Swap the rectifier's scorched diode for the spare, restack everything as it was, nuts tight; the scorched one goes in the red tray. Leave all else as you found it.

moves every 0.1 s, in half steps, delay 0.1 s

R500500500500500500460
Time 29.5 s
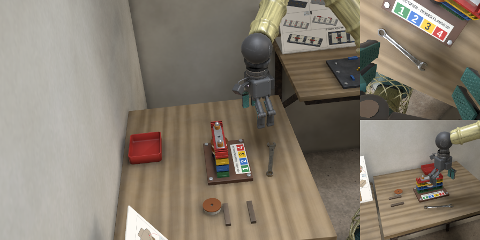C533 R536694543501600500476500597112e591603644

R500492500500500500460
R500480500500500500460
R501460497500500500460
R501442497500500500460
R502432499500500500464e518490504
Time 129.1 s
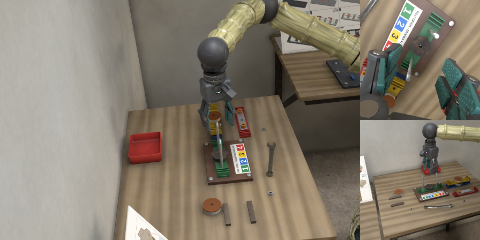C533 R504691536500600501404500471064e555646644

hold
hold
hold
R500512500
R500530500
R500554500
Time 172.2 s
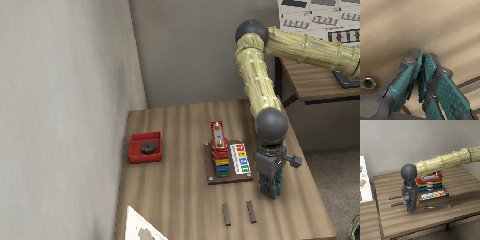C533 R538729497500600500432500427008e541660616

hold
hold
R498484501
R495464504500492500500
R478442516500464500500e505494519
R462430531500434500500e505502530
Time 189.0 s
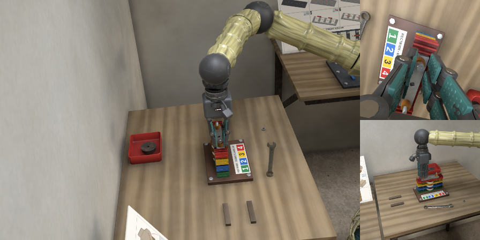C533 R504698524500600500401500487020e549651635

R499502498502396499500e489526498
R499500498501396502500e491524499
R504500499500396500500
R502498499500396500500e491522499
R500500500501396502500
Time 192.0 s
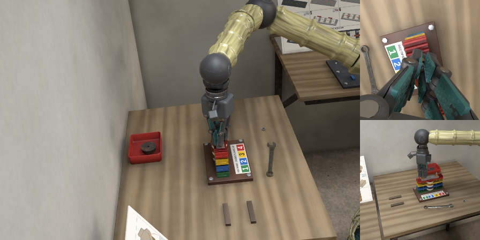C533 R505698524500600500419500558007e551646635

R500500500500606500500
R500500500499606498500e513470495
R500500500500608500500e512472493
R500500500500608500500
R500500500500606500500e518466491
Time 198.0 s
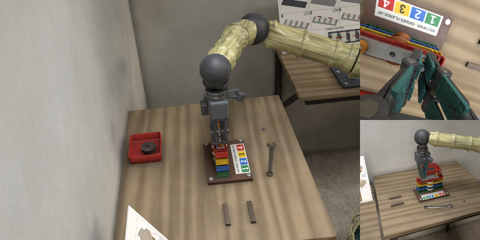C533 R505698524500600500496500400007e545662635

R500500500500604500500
R500500500500604500500e508478499
R500498500500606500500
R500498500500606500500e508478499
R500500500500606500500
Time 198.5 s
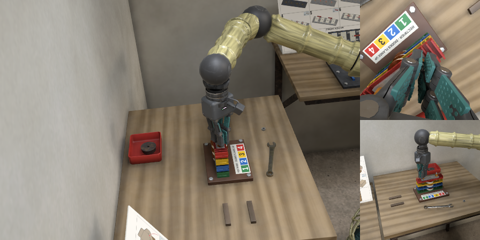C533 R505698524500600500414500449007e547655635

R500500500499604498500e510474498
R500500500499606498500e508480499
R500500500500606500500
R500500500500606500500e512472498
R500500500500604500500
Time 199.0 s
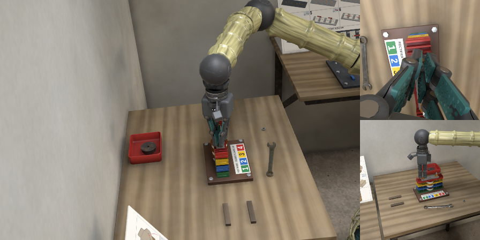C533 R505698524500600500410500545007e550649635

R500500500500604500500e511472496
R500500500500606500500
R500500500500606500500e513472495
R500500500500606500500
R500500500500604500500e516468492
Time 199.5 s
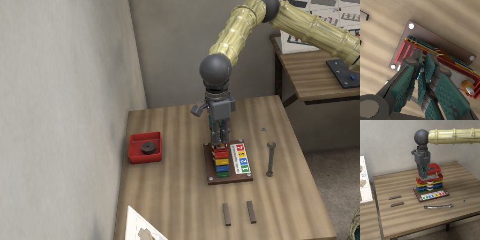C533 R505698524500600500489500599007e554641634

R500500500500604500500e516470492
R500500500500604500500e516468492
R500500500500606500500
R500500500500606500500e519464489
R500500500500606500500
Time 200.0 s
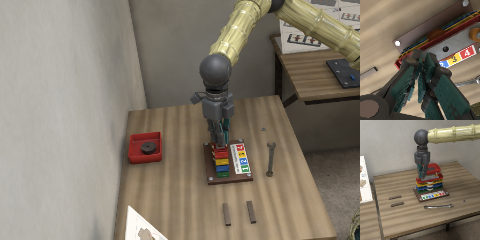C533 R505698524500600500577500564006e558631631

R500500500498604501500e522464485
R500500500500604500500e522464485
R500500500500588500500
R500500500500548500500
R500500500500516500500
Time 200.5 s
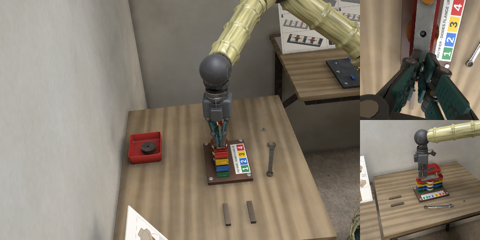C533 R505698524500600500598500480006e564621627

R500500500500502500500e499504503
Re497506503
hold
R500500500500500500513
hold
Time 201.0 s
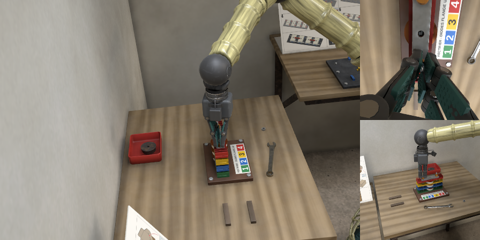C533 R505698524500600500597500478006e564621627

hold
hold
R501498497500482500500
R501498497500438500500e485524512
R500500500501404502500e477538519
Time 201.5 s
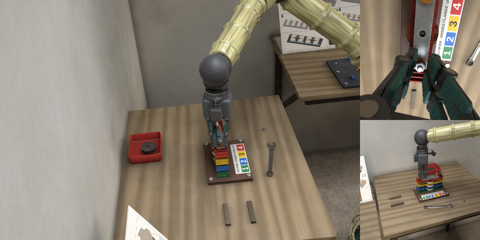C533 R505698524500600500599500489020e564621627

R499502503501392502500e475542520
R500500500500390500500e476542517
R501500497502392499500e477540513
R502500499502394499500
R502500499500394500500e483534511
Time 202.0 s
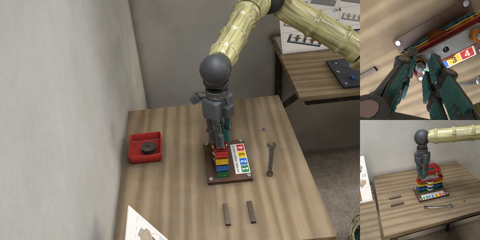C533 R505698524500600500562500578020e558632631

R502498499500394500500e483536511
R500500500500394500500e482536509
R499500498500396500500e483534506
R500500500501396502500
R500500500501394502500e487530505
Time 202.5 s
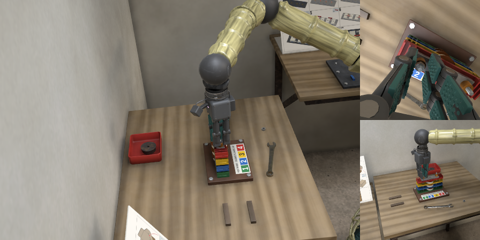C533 R505698524500600500468500595020e553641634

R502500499501394502500
R500502500502396499500e485532501
R500500500502396499500
R500500500500394500500e486532503
R502498499501394502500
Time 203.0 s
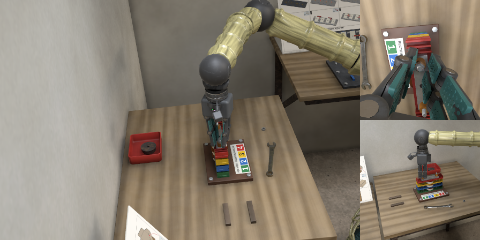C533 R505698524500600500403500525020e550649635

R500502500501394502500e489526500
R501500497500396500500
R501500497500396500500e489526500
R500498500501418502500
R500500500500460500500
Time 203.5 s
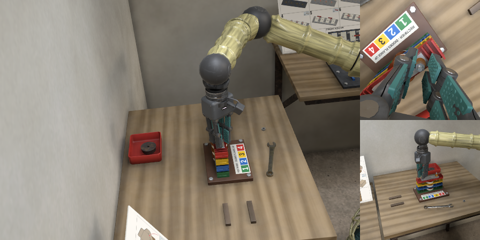C533 R505698524500600500425500434020e547656635

R502500499
hold
hold
R499498498500500500480
hold
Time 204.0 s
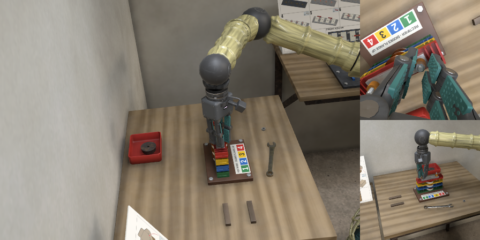C533 R505698524500600500432500427019e547657635

hold
R500500500
R500500500500522500500e500500500
R500500500500562500500
R500500500500590500500e508480499
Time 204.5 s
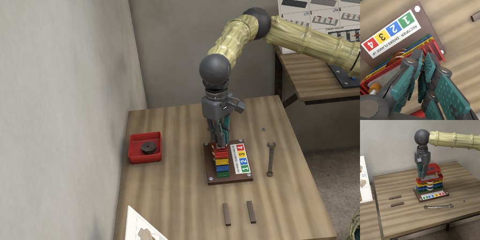C533 R505698524500600500423500436007e547657635

R500500500500598500500
R500500500500598500500e508478497
R500500500500598500500
R500500500500598500500e509476497
R500500500500598500500
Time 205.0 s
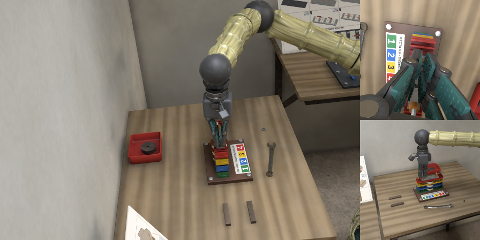C533 R505698524500600500403500522007e549651635

R500500500499598498500e509476497
R500500500499598498500e509478497
R500500500500598500500e511476496
R500500500500598500500
R500500500500588500500e511474496
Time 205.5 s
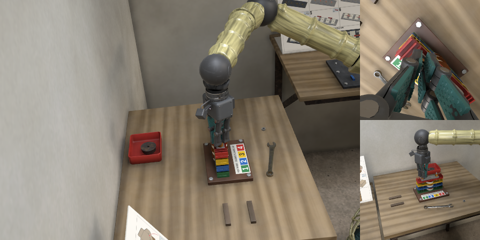C533 R505698524500600500459500591007e552644634

R500500500500570500500
R500500500500558500500
R500500500500554500500e507484495
R500500500500554500500
R500500500500554500500e507486495
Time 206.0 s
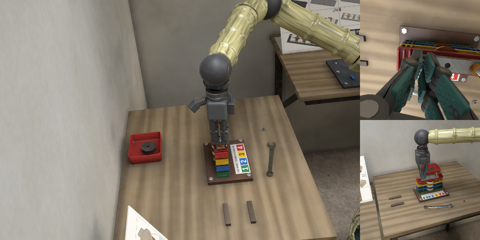C533 R505698524500600500521500598007e555638633

R500500500500554500500
R500500500500552500500
R500500500500552500500e509484495
R500500500500554500500
R500500500500554500500e509484495
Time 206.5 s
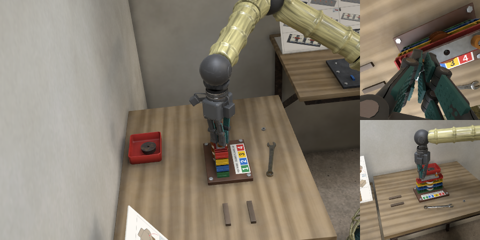C533 R505698524500600500566500575007e557633632

R500500500500554500500
R500500500500540500500
R500500500500518500500
hold
hold
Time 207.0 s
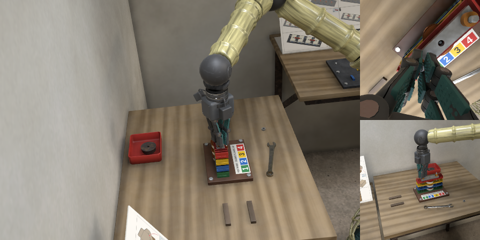C533 R505698524500600500587500549007e560629630

hold
R500500500500500500516
hold
hold
hold
R502496499
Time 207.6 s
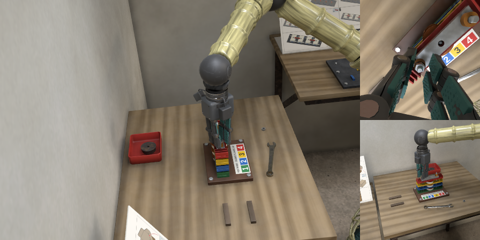C533 R505698524500600500587500549023e560629630

R503482501500496500500
R510470509500484500500e506500515
R528472535500450500500e509512548
R545482558500418500500e513524576
R553492570500402500500e513534587
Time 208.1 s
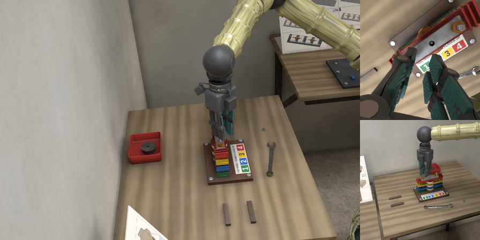C533 R509693530500600500571500570023e561630635

R555504567502398499500e512540585
R553522564502396499500e513546581
R551536562502396499500e511554577
R549544563502398499500e512558574
R548548561502398499500e514558572
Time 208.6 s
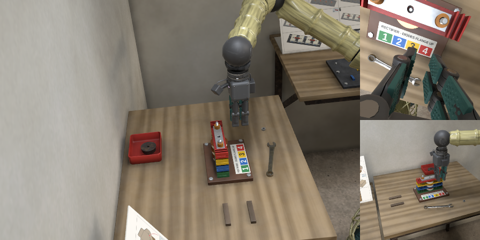C533 R523698548499600500483500598023e565641658

R549548559502396499500e517558568
R550548560502396499500e522556566
R548546561502396499500e527556567
R548546561502398499500e530556564
R547546559502398499500e533554560
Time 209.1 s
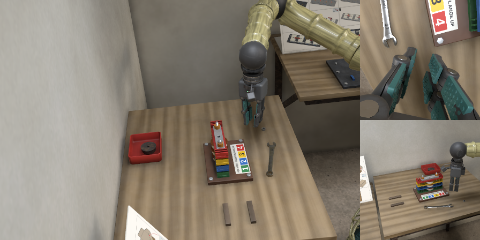C533 R536711565499600500409499541023e570657678

R544544556502404499500e536548557
R536534544502424499500e528540541
R526522529502448499500
R511510513502474499500
hold
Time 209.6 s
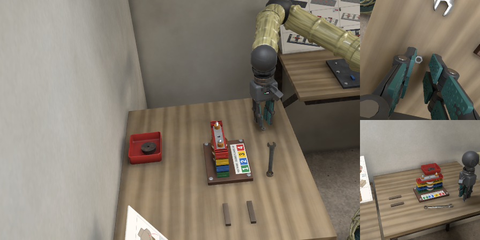C533 R546720577500600500404499472023e579669691

hold
R501500497499500498500
hold
R500498500500500500500
hold
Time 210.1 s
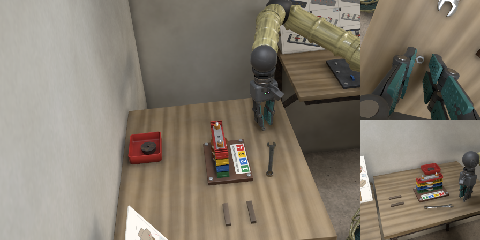C533 R546721577500600500404500471023e579669692

hold
R502506499
R502516499
R500524500
R500530500
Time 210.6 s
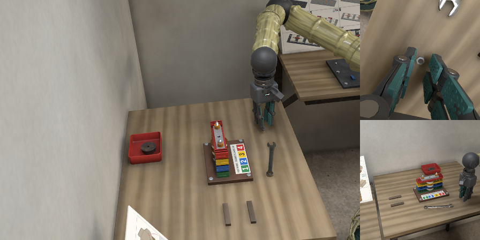C533 R546723577500600500404500471023e579670692

R500528500
R500522500
R500512500
hold
hold
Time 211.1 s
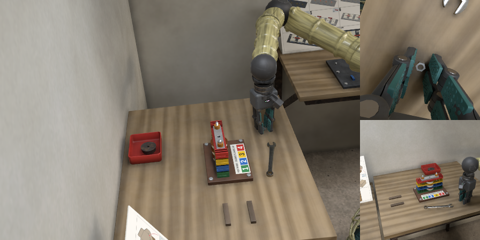C533 R546728577500600500404500471023e579672692

R501500497500502500477
hold
hold
R500498500
hold
hold
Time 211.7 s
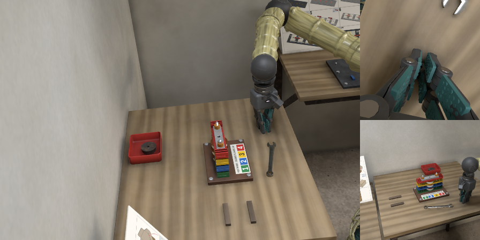C533 R546728577500600500404500472008e579672692

R500498500
R499484498500498500500
R496468495500490500500
R479450482500460500500e484486480
R459440468500428500500e469480462
R445436461503412501500e459478453
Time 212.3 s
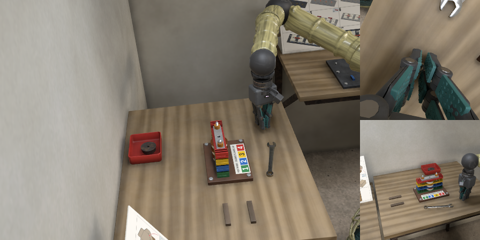C533 R544722575500600500409500459008e578669690

R444432457501406502500e460476449
R444430457501402502500e462476448
R444430459501402502500e464478447
R444432459501404502500e463480445
R444434459501404502500e464480443
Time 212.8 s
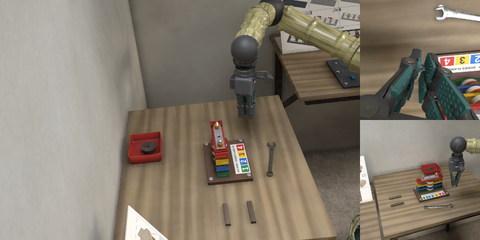C533 R528703564500600500474500403008e567663676

R442442457501404502500e463486441
R440454454501406502500e463492439
R435478451501408502500e460502438
R433502450500412500500e460512438
R448518464500436500500e471514457
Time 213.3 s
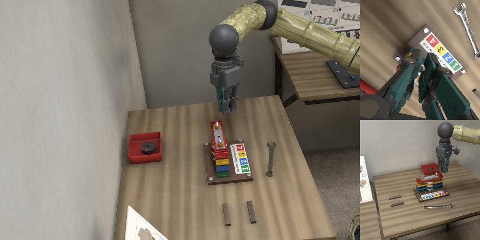C533 R512690552500600500559500419008e556660660

R472524481501464502500e484514480
R491514493499484503500
hold
hold
hold
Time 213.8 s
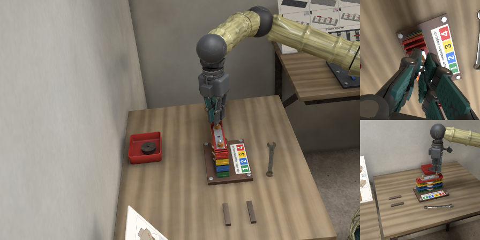C533 R504693547500600500582500443008e552663653

hold
R502504499
R502506499
R500508500
R500508500
R500508500
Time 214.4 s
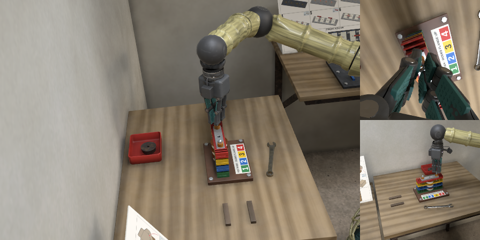C533 R504695547500600500582500443008e552663654

R501508497
R501508497
R501508497
hold
hold
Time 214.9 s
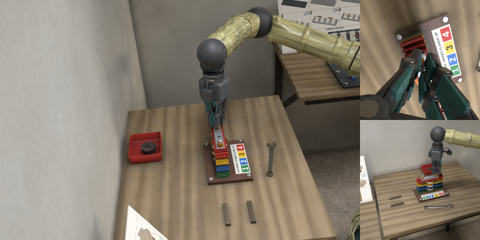C533 R504697547500600500582500443008e552664654

R502502499500544500500e503496501
R502502499500588500500
R502502499500604500500e507484502
R502502499500606500500
R499502498500606500500e506482500
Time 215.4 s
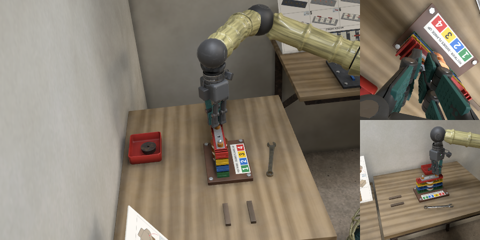C533 R504697547500600500543500410008e553662654

R501502497500606500500
R499502498500604500500e507482502
R500502500500604500500
R500500500497606499500e509482501
R500500500498606501500
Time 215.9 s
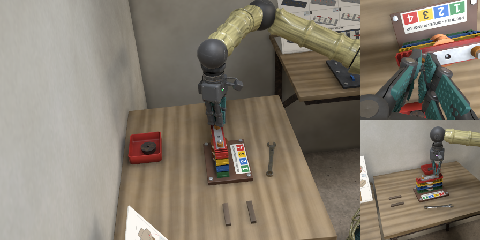C533 R504697547500600500447500415008e555656654

R500500500500604500500e508480499
R501500497500606500500
R501500497499606498500e508480497
R499500498499604498500
R500500500500604500500e510478498
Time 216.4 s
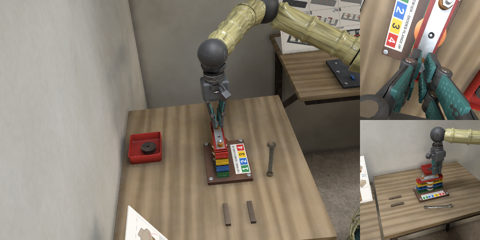C533 R504697547500600500400500499008e558650654

R502500499500606500500
R502500499500604500500e511474496
R501500497500604500500
R501500497500606500500e511476496
R501500497500606500500
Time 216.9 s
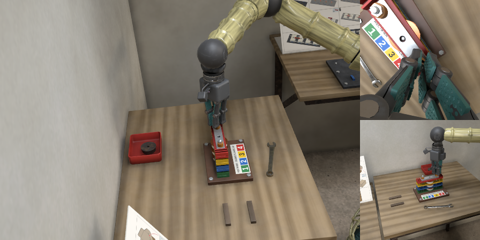C533 R504697547500600500444500583008e561642653

R500500500498604501500e513474495
R500500500498604501500
R500500500500606500500e514470491
R501500497500606500500
R501500497500604500500e515468488
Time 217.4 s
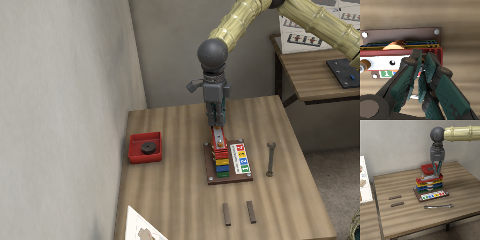C533 R504697547500600500539500592008e564635651

R501500497498604501500
R499500498498606501500e519466487
R499500498500606500500
R499500498499604498500e519464482
R501500497498598501500
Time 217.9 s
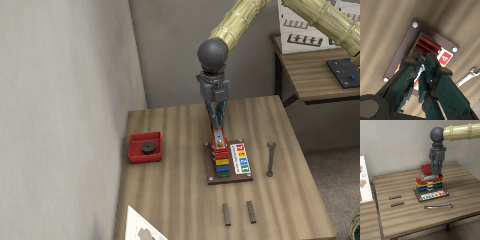C533 R504697547500600500599500517008e569625646

R500500500498562501500e513480489
hold
R499500498500502500500
hold
R501500497500500500511
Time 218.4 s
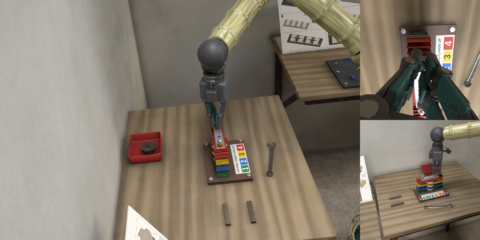C533 R504697547500600500596500471008e572620644

hold
hold
R500500500
R500500500500492500500
R500500500500454500500e489518510
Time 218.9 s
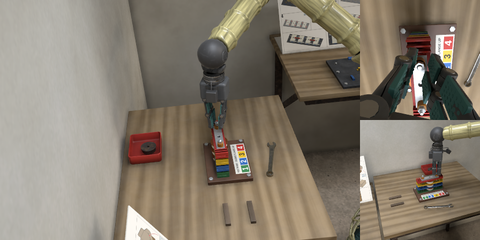C533 R504697547500600500596500470019e572620644

R500500500500414500500e479534518
R500500500500396500500e478542521
R500500500501392502500e479540518
R502498499503390501500e480538516
R502498499502390499500
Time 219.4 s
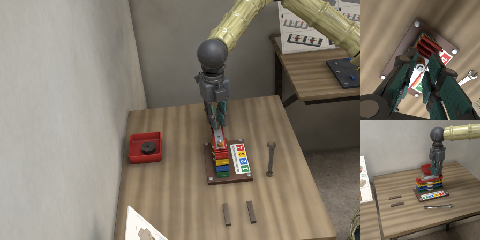C533 R504697547500600500590500543019e568628648

R499500498500394500500e481536511
R499500498500396500500
R500502500500396500500e484534510
R502500499501396502500e484534510
R502500499502398499500
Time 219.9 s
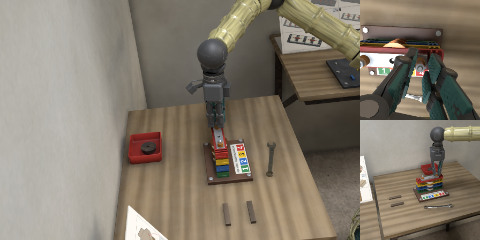C533 R504697547500600500512500599019e563637652

R500500500502398499500e485530506
R499500498500396500500
R500500500500396500500e488530507
R502498499501396502500
R501500497501396502500e489526504
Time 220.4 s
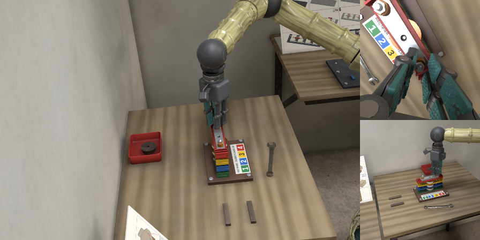C533 R504697547500600500424500565019e559645653

R500500500500398500500
R500502500502398499500e491524503
R500500500503396501500e490526502
R501500497501396502500
R502498499500398500500e490524502
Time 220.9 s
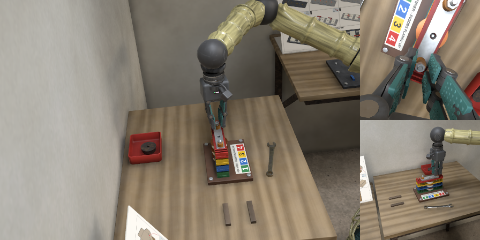C533 R504697547500600500404500473019e557652654

R502498499502396499500
R500502500500396500500e491520499
R499500498500398500500e492524501
R500500500500398500500
R502500499501396502500e491520499
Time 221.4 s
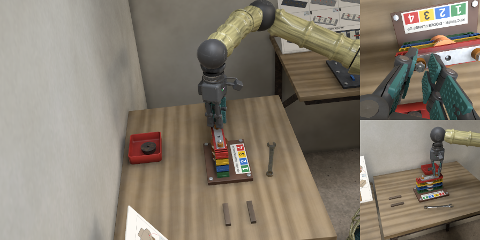C533 R504697547500600500468500405019e554658654

R501498497501396502500
R500500500502396499500e493518498
R500500500502402499500e493520498
R501500497500436500500
R502500499500476500500
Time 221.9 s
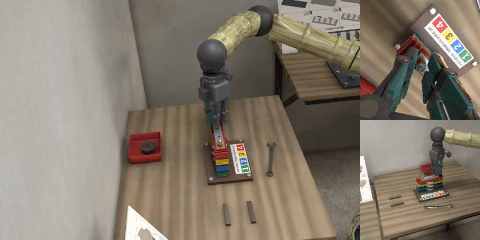C533 R504697547500600500560500420019e552663654

R502500499
hold
R500500500500500500481
hold
hold
